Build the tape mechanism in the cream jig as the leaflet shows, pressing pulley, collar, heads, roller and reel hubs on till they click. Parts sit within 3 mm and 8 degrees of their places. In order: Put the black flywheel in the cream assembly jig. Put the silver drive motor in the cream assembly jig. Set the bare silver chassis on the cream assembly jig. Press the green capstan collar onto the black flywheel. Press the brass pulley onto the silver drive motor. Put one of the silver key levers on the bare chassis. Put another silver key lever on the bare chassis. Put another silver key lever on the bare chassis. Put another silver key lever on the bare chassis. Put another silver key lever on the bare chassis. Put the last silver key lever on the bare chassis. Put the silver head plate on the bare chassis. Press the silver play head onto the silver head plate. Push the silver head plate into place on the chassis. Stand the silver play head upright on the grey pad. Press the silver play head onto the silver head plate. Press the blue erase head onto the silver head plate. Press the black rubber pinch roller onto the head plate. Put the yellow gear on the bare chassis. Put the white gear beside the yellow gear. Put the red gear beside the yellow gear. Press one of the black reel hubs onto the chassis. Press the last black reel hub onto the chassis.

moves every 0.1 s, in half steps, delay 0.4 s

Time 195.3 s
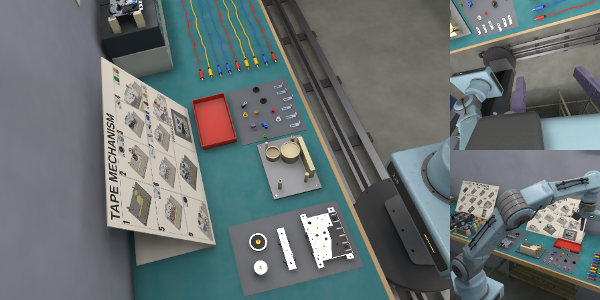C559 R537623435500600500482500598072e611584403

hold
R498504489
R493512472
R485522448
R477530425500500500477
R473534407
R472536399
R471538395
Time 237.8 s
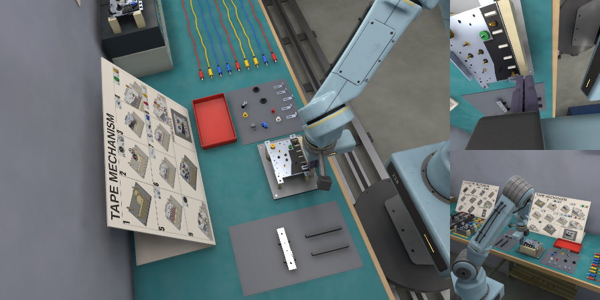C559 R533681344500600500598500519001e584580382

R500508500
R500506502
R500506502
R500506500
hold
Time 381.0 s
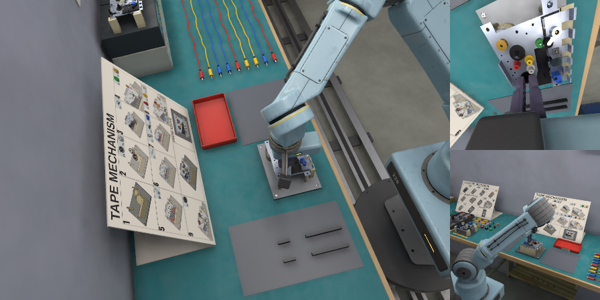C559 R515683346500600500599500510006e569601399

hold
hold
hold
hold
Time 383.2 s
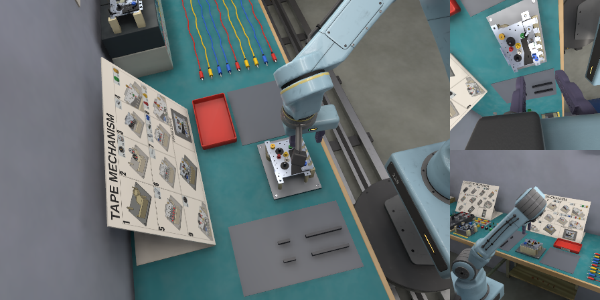C559 R521661348500600500599500510045e583590397

hold
hold
hold
hold
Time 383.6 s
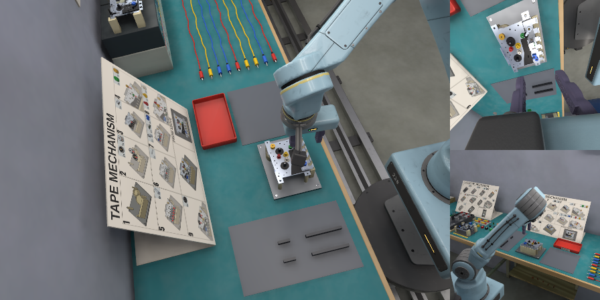C559 R521661348500600500599500510045e583590397

hold
hold
hold
hold
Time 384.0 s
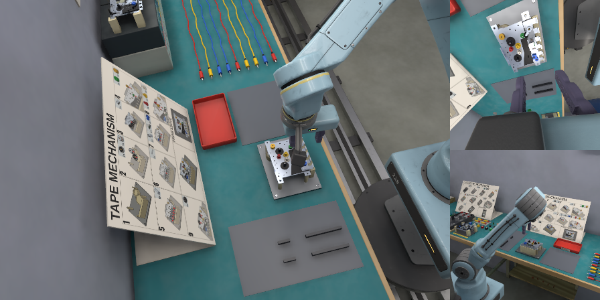C559 R521661348500600500599500510045e583590397

done
